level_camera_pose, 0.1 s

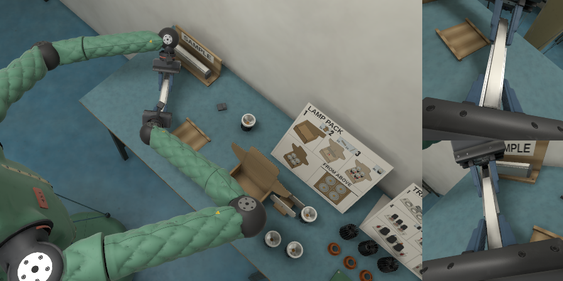R -138 1355 725, 9 56 82, 100 -1 -10, 25. L -127 1366 825, -7 69 -72, -99 1 10, 32. Base. Camera 1470, 5 92 39, 100 -5 0
R466839431509556582600499490025 L468841456493569428401501510032 B500500500

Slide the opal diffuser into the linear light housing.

R466839432509556582600499490036 L468841456493570429401501510000
